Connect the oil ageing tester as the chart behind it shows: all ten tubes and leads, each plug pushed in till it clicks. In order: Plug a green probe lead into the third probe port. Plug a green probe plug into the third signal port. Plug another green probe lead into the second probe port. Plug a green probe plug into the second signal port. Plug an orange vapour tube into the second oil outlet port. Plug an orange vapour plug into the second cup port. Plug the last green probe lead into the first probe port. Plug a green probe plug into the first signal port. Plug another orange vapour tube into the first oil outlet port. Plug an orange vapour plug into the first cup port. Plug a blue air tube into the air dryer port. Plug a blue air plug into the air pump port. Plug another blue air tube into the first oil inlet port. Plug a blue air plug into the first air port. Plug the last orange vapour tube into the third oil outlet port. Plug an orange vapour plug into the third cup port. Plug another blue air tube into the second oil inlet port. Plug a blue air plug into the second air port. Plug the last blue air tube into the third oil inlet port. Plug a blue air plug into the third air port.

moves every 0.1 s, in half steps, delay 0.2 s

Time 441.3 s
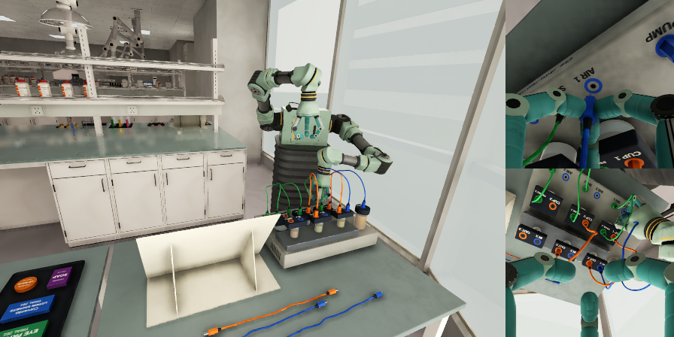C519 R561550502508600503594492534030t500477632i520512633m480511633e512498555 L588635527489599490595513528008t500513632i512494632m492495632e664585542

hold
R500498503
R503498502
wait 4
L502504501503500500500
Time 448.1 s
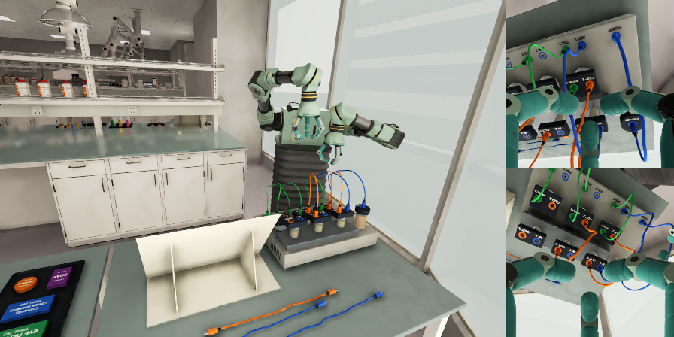C519 R561550502508600503594492534030t500477632i520512633m480511633e512498555 L599583530491599490581513557023t500519632i517490633m483490633e669551538

L553442526501542508500
L564452532501542508500
L567454534500544510500
L570456534498544509500
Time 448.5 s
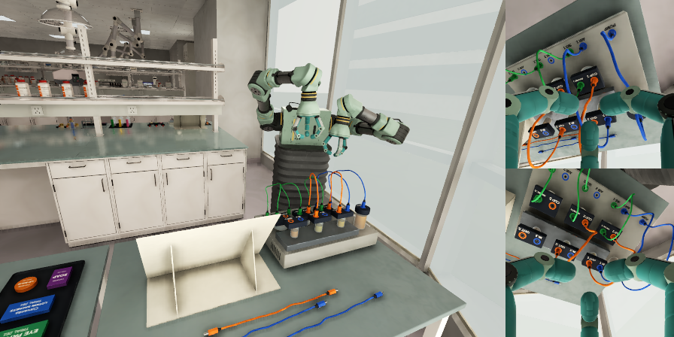C519 R561550502508600503594492534030t500477632i520512633m480511633e512498555 L605574533485599493590516539023t500519632i517490633m483490633e677546541

L567458534498544509500
L567460534500542507500
L561462532501540508500
L549468525500532507500
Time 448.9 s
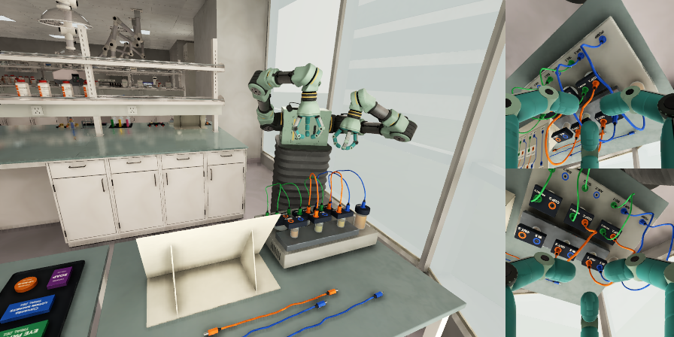C519 R562550502508600503594492534030t500477632i520512633m480511633e512498555 L616567538479598496596522516023t500519632i517490633m483490633e689544548

L535476520501524506500
L519484512
hold
hold
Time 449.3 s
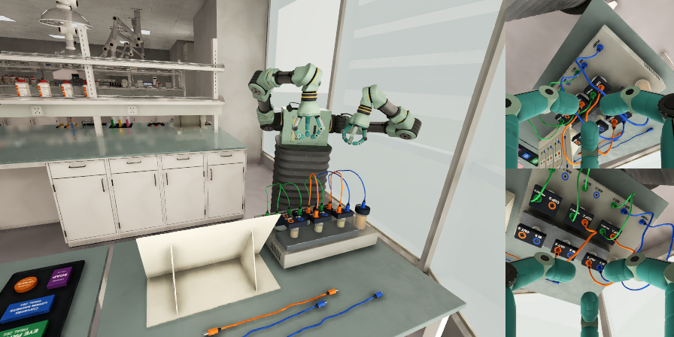C519 R562550502508600503594492534030t500477632i520512633m480511633e512498555 L624563542474597500597526499023t500519632i517490633m483490633e696543554

hold
hold
hold
hold
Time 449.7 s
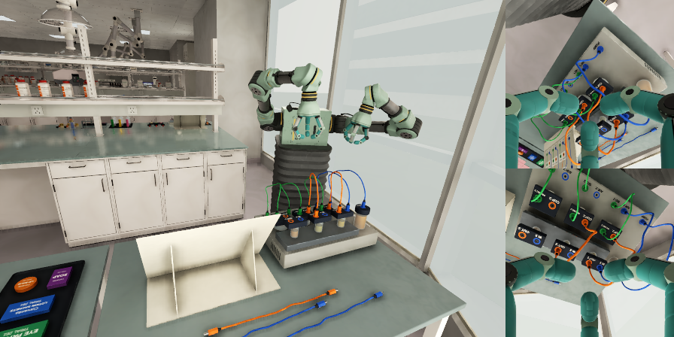C519 R562550502508600503594492534030t500477632i520512633m480511633e512498555 L624562542474597501597526498023t500519632i517490633m483490633e697543554

hold
L498500503
hold
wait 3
R491502515500502497500t500495500i504502500m496503500 L498496503t500509501i507496500m493496500
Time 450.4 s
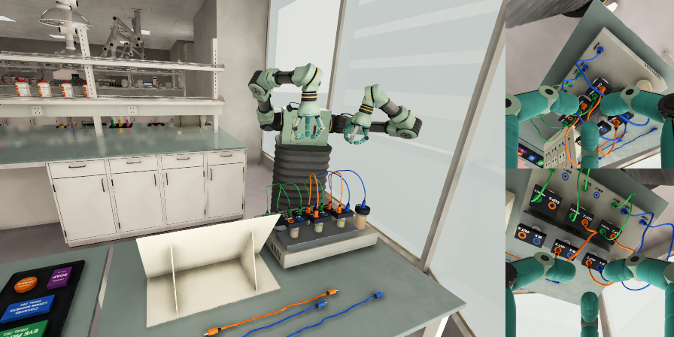C519 R562550502508600503594492534030t500477632i520512633m480511633e512498555 L624562542474597501597526498023t500519632i517490633m483490633e697543554

R484506531501506496500 L496496502
R468514558500514493500 Lt500507500
R453522585503520490500m498501500 L495496504497502500500
R441528606503526487500e374508549 L495496504
R435530617503528487500e369516558
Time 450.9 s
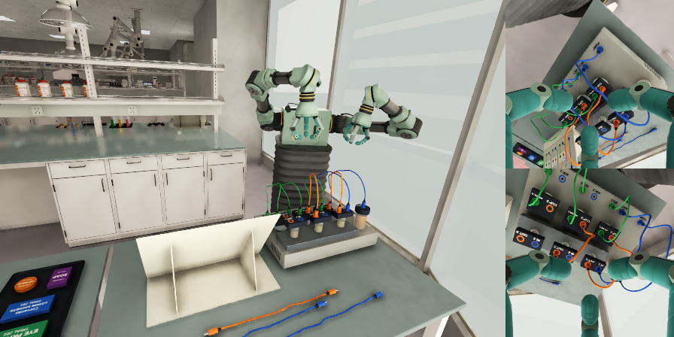C519 R558552508511599502595489528040t500472632i524514633m476514633e502498558 L624562542474597501597526498039t500528633i524486633m476486633e696543554

R436532620502530484500e372522565 L498496503500500500500
R437532621504530485500e376532569
R440532618504528485500
R443530610503526487500
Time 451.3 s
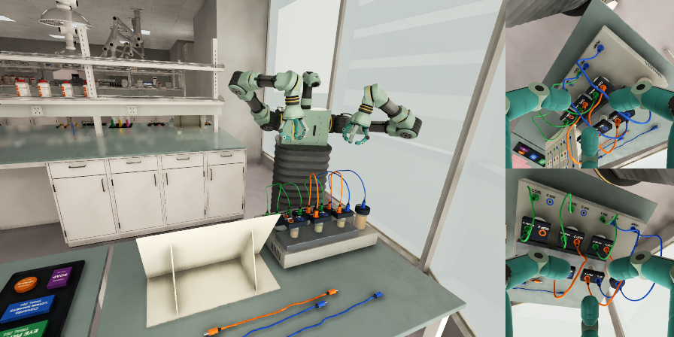C519 R548557527519598501597481513040t500472632i524514633m476514633e480501569 L624562542474597500597526497040t500528632i524486633m476486633e697543554

R453524590503522490500
R466518567503516492500
R482508539
R493502520501504498500
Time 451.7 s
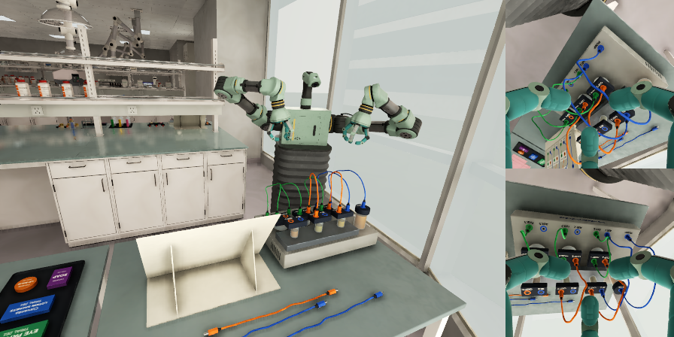C519 R541561541525597499597475500040t500472632i524514633m476514633e465507579 L624562542474597501597526497040t500528632i524486633m476486633e697543554

hold
R500498503
hold
L499498504
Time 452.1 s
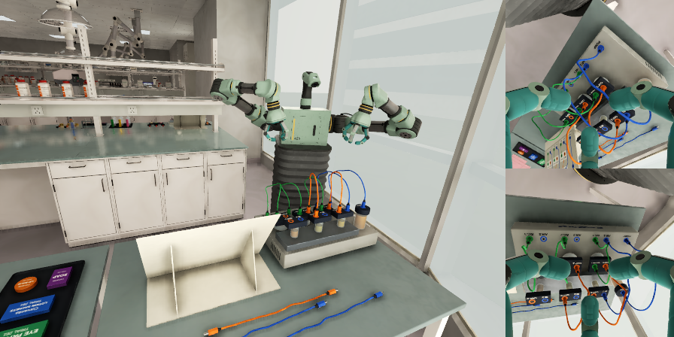C519 R539562544526596499596474498040t500472632i524514633m476514633e463508581 L624562542474597501597526497040t500528632i524486633m476486633e697543554

hold
B500500501
B499501509
B497503523
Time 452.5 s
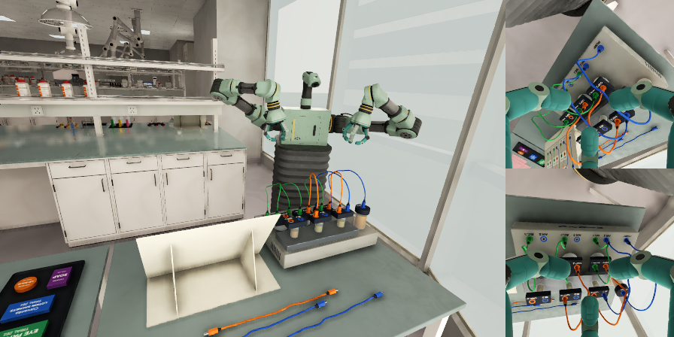C519 R539562544526597499596474498040t500472632i524514633m476514633e463508581 L624562542474597501597526497040t500528632i524486633m476486633e697543554

B494506540
B492508555
B490509566
B489510573
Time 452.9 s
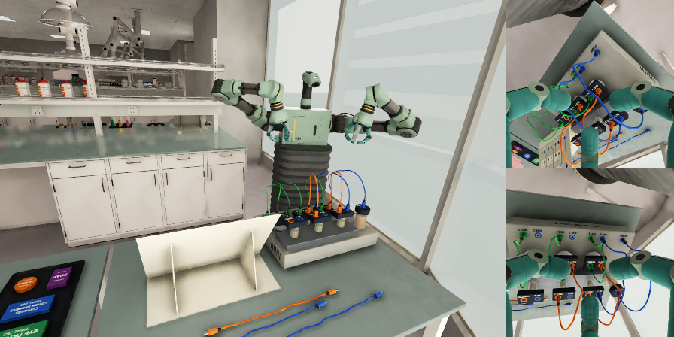C519 R549562542527596502596473507040t500472632i524514633m476514633e471508571 L634562548475597498596525507040t500528632i524486633m476486633e706543568

B489510574
B490509572
B491508564
B492507552
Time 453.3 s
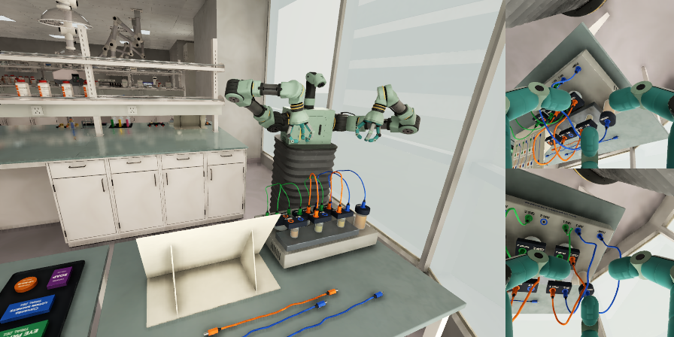C519 R571562542525597506594474524040t500472632i524514633m476514633e490508554 L653562563475597493594526524040t500528632i524486633m476486633e721543598

B495505536
B497503520
B500502505
B500504494
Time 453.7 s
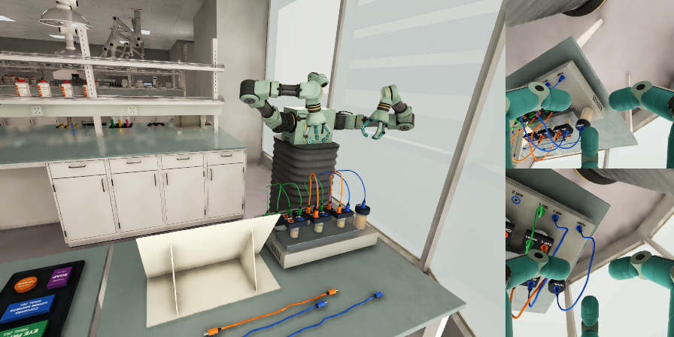C519 R587562544524597510589474537040t500472632i524514633m476514633e502508546 L665562576476597490589526536040t500528632i524486633m476486633e726543616

B501508486
B501512481
B501516475
B501521470
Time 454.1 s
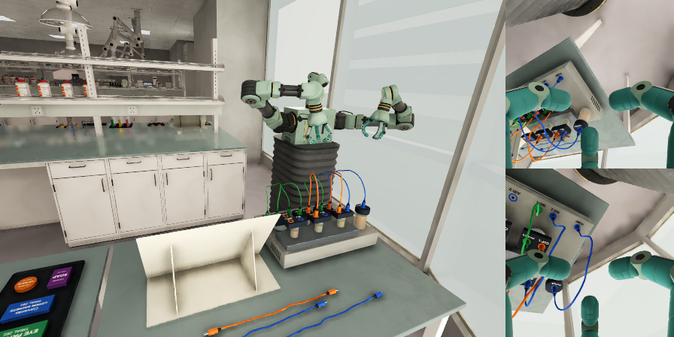C519 R585562543525596509590474534040t500472632i524514633m476514633e502508550 L664562574476597491590525534040t500528632i524486633m476486633e728543612

B502525463
B503528458
B503531452
B503535448
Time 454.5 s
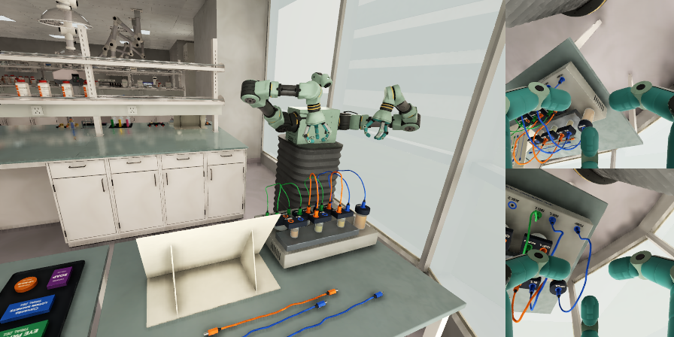C519 R585562548525597506593474525040t500472632i524514633m476514633e502508562 L667562570475597493593526525040t500528632i524486633m476486633e733543602

B504538442
B505541438
B505544433
B505547429
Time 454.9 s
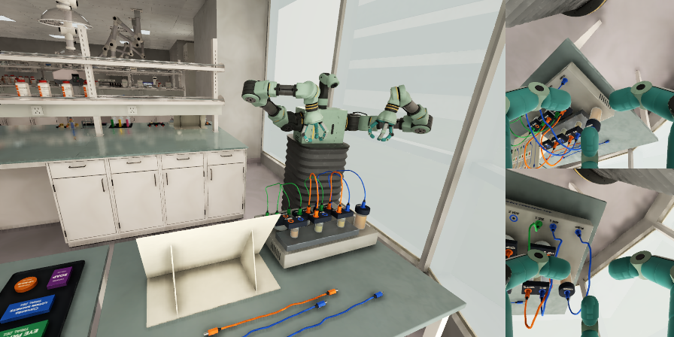C519 R584562553526596503596474512040t500472632i524514633m476514633e505508580 L668562563475597497596526512040t500528632i524486633m476486633e739543584

B506550425
B506552421
B507554418
B507556415
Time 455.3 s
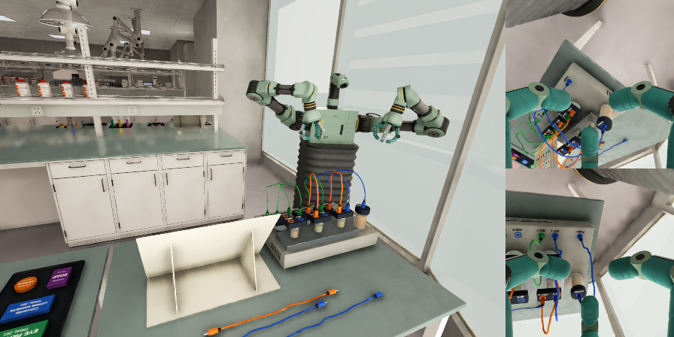C519 R585562560526596498596474493040t500472632i524514633m476514633e513508604 L669562554474597502596526492040t500528632i524486633m476486633e743543559

B508557413
B508558411
B508560410
B508561408
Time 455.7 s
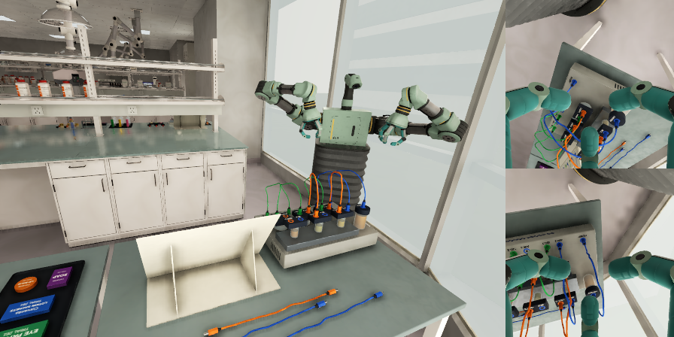C519 R587562569525596492592474470040t500472632i524514633m476514633e527508629 L668562543475597508592526470040t500528632i524486633m476486633e740543530

B508561407
B508561406
B508562407
B508562407
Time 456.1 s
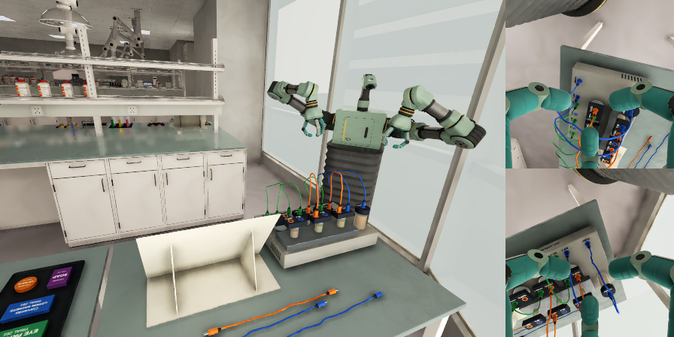C519 R593562578521596485579474445040t500472632i524514633m476514633e550508651 L663562530479597515579526445040t500528632i524486633m476486633e730543500

B508561408
B508560409
B508559411
B508558412
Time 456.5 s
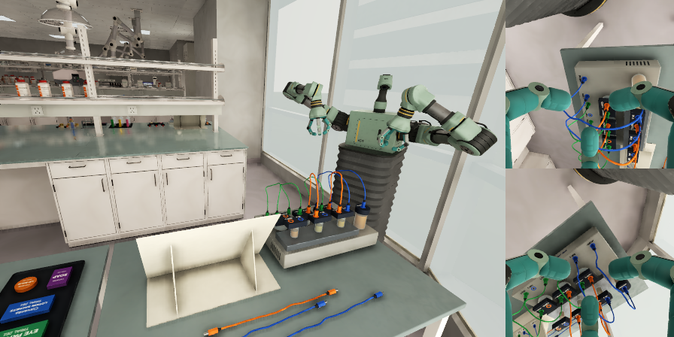C519 R599562584517597480565474429040t500472632i524514633m476514633e577508666 L656562522483597519565526428040t500528632i524486633m476486633e713543475

B508556414
B507554417
B506552421
B506550425
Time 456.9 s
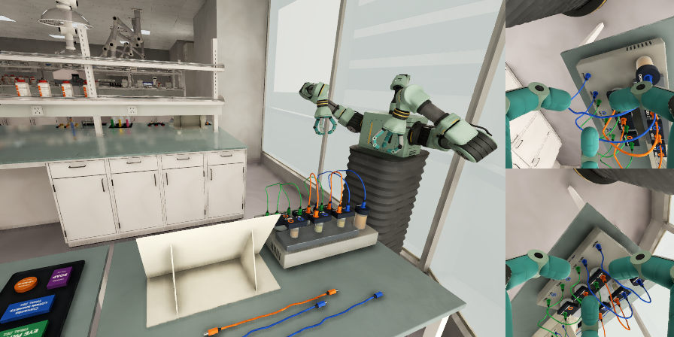C519 R607562589512597477546474415040t500472632i524514633m476514633e605508673 L647562514488597523546526415040t500528632i524486633m476486633e691543455

B506548428
B505545432
B504542437
B504538442
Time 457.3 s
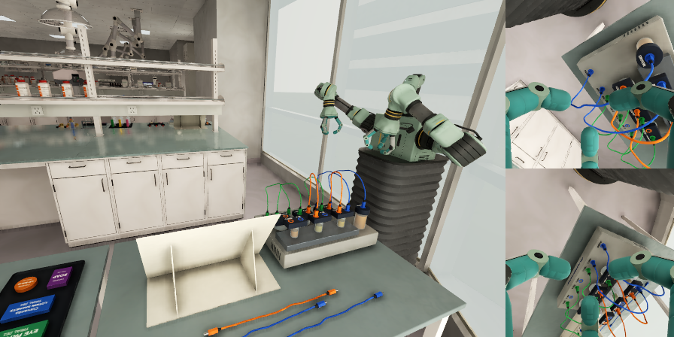C519 R614562591507597475527474407040t500472632i524514633m476514633e629508674 L638562510493597525527526407040t500528632i524486633m476486633e669543443

B504535446
B503532451
B503529457
B502525463
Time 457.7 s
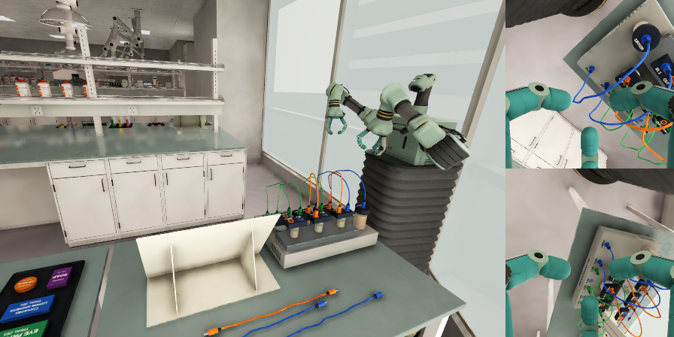C519 R620562592503597474512474404040t500472632i524514633m476514633e648508672 L631562508497597526512526404040t500528632i524486633m476486633e651543437

B502521468
B501517474
B501513480
B500509486
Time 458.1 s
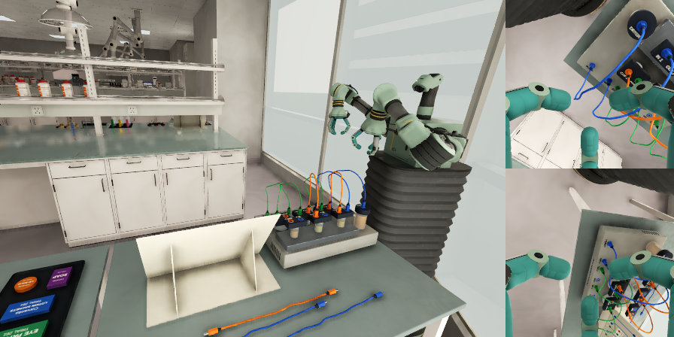C519 R624562592500597474501474403040t500472632i524514633m476514633e658508669 L625562507500597526501526403040t500528632i524486633m476486633e640543435

B500505492
hold
hold
hold
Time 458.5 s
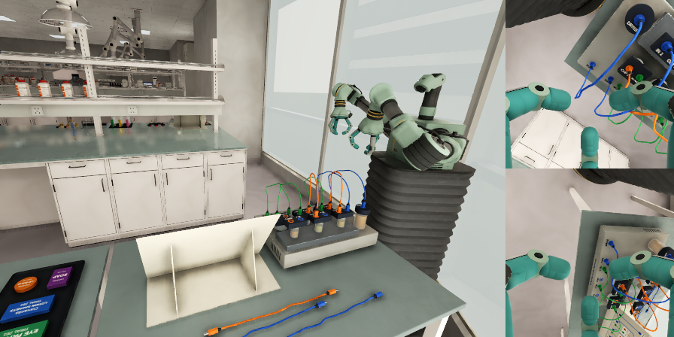C519 R625562592499597474499474403040t500472632i524514633m476514633e662508668 L624562507500597526498526403040t500528632i524486633m476486633e637543435

hold
hold
hold
B499504496
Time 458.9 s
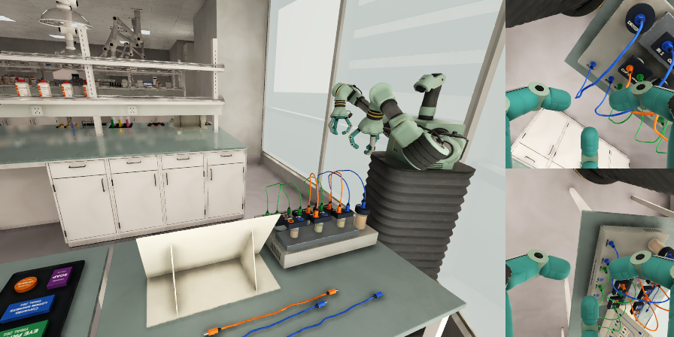C519 R625562592499597474499474404040t500472632i524514633m476514633e661508668 L624562507500597526498526403040t500528632i524486633m476486633e637543435

B497514486
B494529471
B492543457
B490553448
B490557445
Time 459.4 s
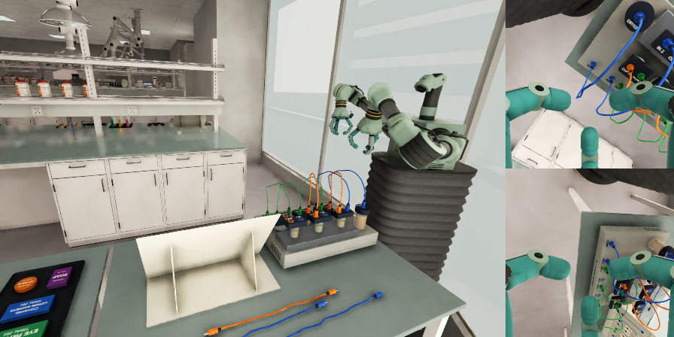C519 R630563590498596473492473404040t500472632i524514633m476514633e671508662 L623562506502597525492525404040t500528632i524486633m476486633e632543430

B490554447
B491546454
B493533466
B497518482
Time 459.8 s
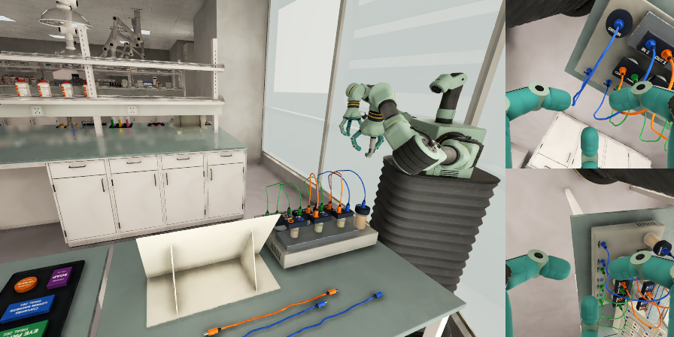C519 R640562578494597475480474405040t500472632i524514633m476514633e692508646 L621562495505596526479526406040t500528632i524486633m476486633e618543423

hold
hold
hold
hold
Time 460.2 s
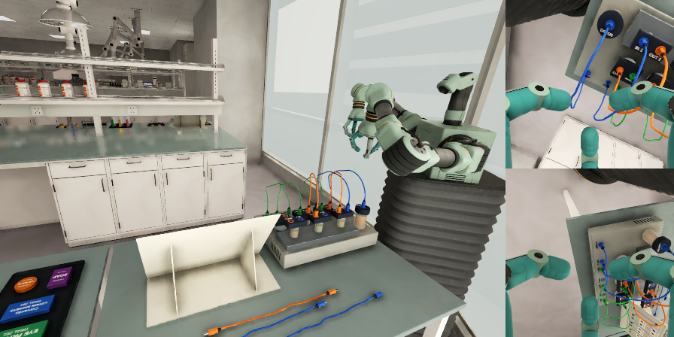C519 R641562578493596475475474407040t500472632i524514633m476514633e696509642 L620562496507597525475526407040t500528632i524486633m476486633e614542423

hold
hold
hold
hold
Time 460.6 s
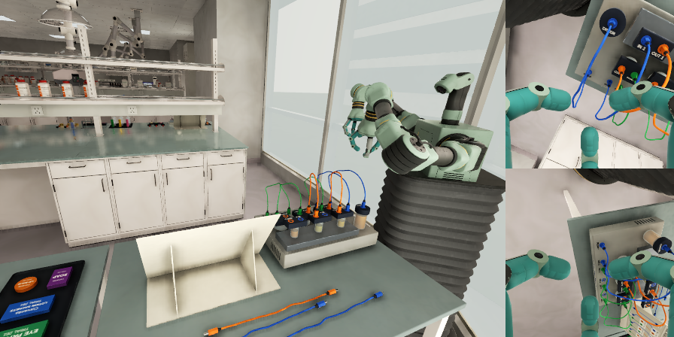C519 R642562577493597475475474407040t500472632i524514633m476514633e695508642 L620562495506597525475526407040t500528632i524486633m476486633e615543422

hold
hold
hold
hold
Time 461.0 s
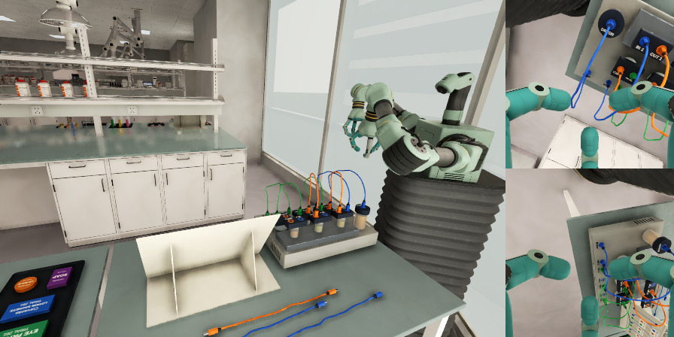C519 R642562577493597475475474407040t500472632i524514633m476514633e695508642 L620562495507597525475526407040t500528632i524486633m476486633e615543422

L497502485500496500500t500499500i499500500m501500500
L488508470497492500500
L471518442493484500500
L457526419490478500500
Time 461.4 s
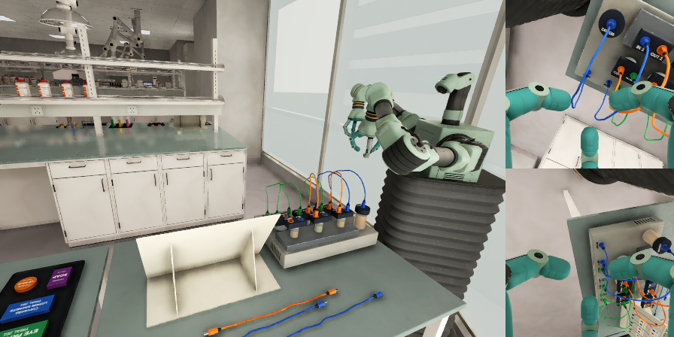C519 R642562577493597475475474407040t500472632i524514633m476514633e695508642 L619563494506597525476526406039t500528632i524486633m476486633e616543420

L447534399488470499500
L441538386488468499500
L439540382488466499500
L439540382487466500500
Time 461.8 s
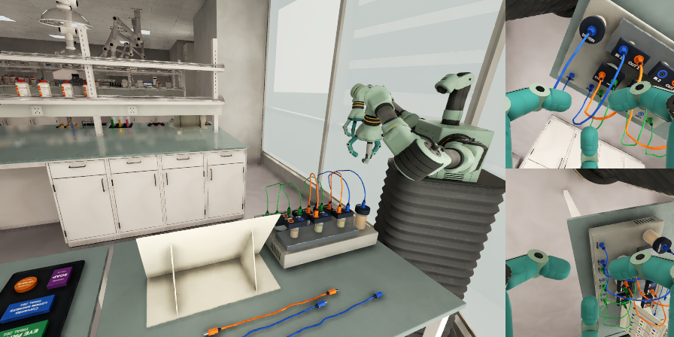C519 R642562577493596475475474407040t500472632i524514633m476514633e695508642 L611568480504598520490520403038t500527632i523486633m477486633e623544408

L438540384486466499500
L438540384486466499500
L438538384486466499500
L439538382486466502500
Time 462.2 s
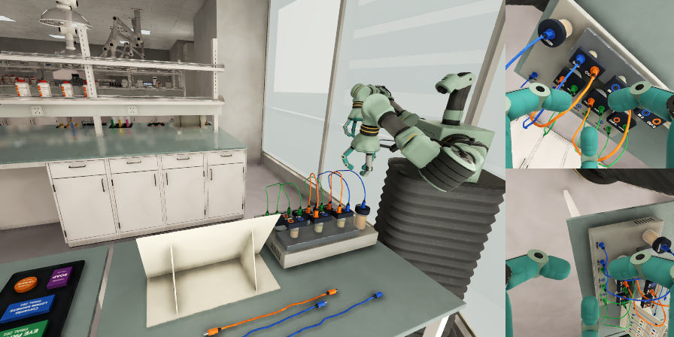C519 R642562577493597475475474407040t500472632i524514633m476514633e695508642 L602574463502599515506515401038t500527632i523486633m477486633e632546397

L439538382486466502500
L439540382484468501500
L440544388486468499500
L443550393487470500500
